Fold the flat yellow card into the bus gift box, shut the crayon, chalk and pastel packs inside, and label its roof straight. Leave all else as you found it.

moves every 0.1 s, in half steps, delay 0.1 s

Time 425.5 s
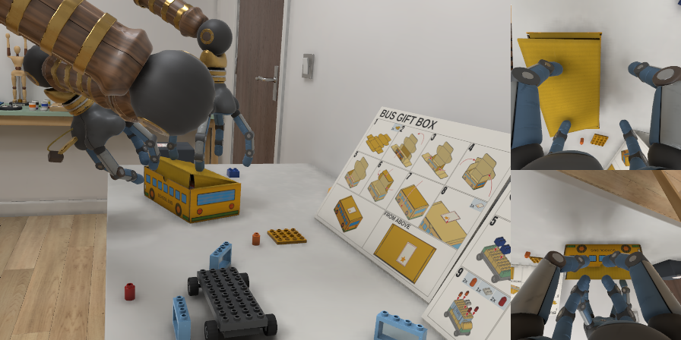C514 R440566514553576537503454589040t500471679i530500679m500530679r470500679e471514410 L476564546500600500517500599162t500590679i590499679m502408678r411500679e386448575

Li501501500m499501500
hold
L497500499m499502500
L495506498
L493514499e502510499
L490518498i501501500e507512496
L491516496e502512499
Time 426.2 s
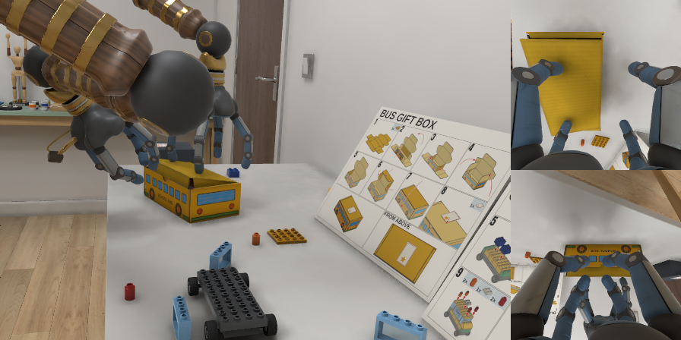C514 R440566514553576537503454589039t500471679i530500679m500530679r470500679e471514410 L475566546500600500517500599160t500590679i590499679m500410678r411500679e386449575

L494516497e504516498
L495516498e504516498
L496516497e504518498
L497514499e507518496
L497512499e504516498
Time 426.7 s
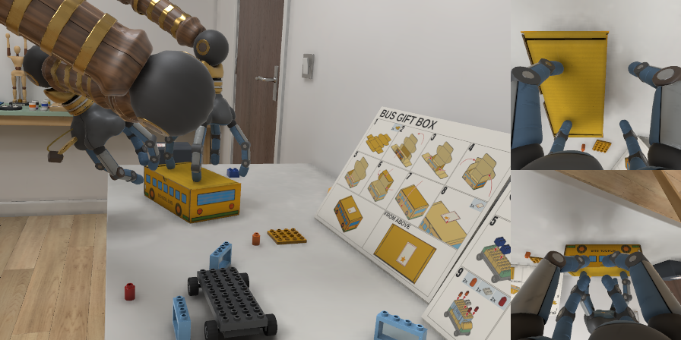C514 R440566514553576537503454589039t500471679i530500679m500530679r470500679e471515410 L474570546500600500517500599160t500590679i590501679m500410678r411500679e387451575

L497514499e502514499
Li500499500m500500501e502512499
L497512499
L497506499i500498501
L497496499
